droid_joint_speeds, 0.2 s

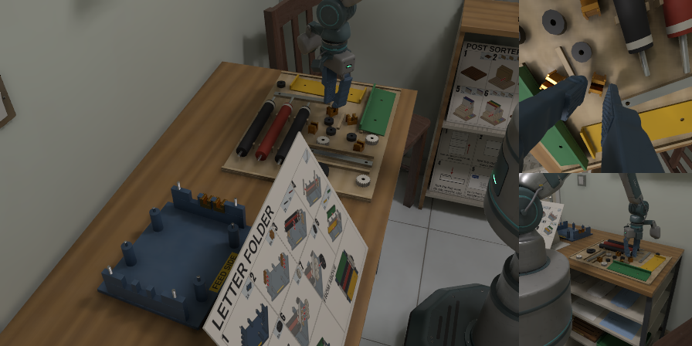R joints 13 49 96 0 35 114, 598 -127 50, -1 0 -100, 81 -59 0, 24. Torso joints 245. Base. Camera 325 1044 816, 29 -70 -65, -93 -36 -3

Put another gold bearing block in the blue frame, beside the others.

[0.00, 0.13, -0.02, 0.00, -0.11, 0.01, 0.73, 0.000, 0.000, 0.000, 0.00]
